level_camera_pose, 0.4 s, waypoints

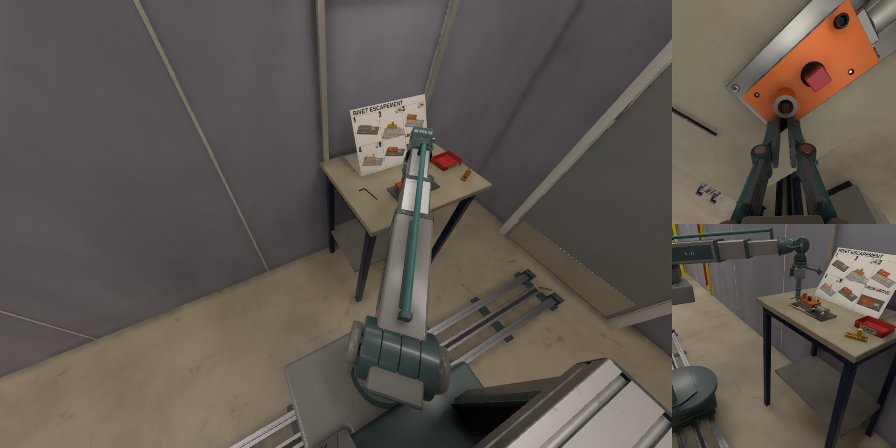R 300 644 742, 0 100 0, 98 0 -22, 8. Base. Camera 1558, 0 77 64, 100 0 0
R575661436500600500598500478008 B500500500

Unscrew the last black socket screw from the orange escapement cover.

R577661436500600500581500559023
